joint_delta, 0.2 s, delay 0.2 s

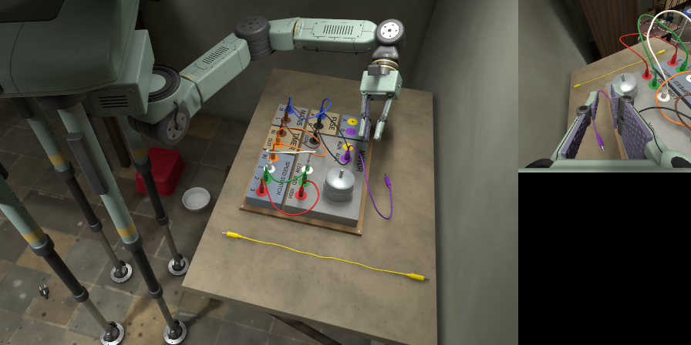R joints -52 96 81 80 28 88 99, 727 -76 183, -30 -80 -52, -80 51 -32, 20. Torso joints 602. Base. Camera 405 -749 845, 5 65 -76, 100 -8 0

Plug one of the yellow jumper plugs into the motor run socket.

R627573495505627441579500 T502 B500500500
